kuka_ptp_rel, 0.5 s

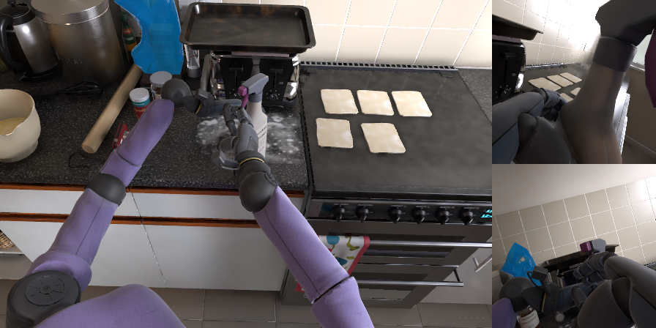R joints 120 -14 -88 63 -126 23 -69, 553 310 226, -8 90 -43, 92 23 31, 83, tips 17 -11 104, 26 98 105, 7 98 105. L joints 77 46 -21 75 90 -74 37, 671 333 144, 6 -84 -54, -100 -8 1, 83, tips 19 13 103, 26 -91 106, 7 -91 106. Torso joints 201. Camera 205 -114 747, 47 46 -75, 72 -69 2

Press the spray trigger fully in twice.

R: PTP_REL {A1 -0.14, A2 -2.99, A3 -4.36, A4 -10.56, A5 16.19, A6 -6.89, A7 -14.83}
R: SET_index({index_x 0.0, index_y -2.8, index_z 0.7})
R: SET_middle({middle_x 0.0, middle_y -6.2, middle_z 1.7})
L: PTP_REL {A1 -1.18, A2 0.35, A3 0.53, A4 1.77, A5 0.10, A6 0.98, A7 0.29}
L: GRIP(73.8)
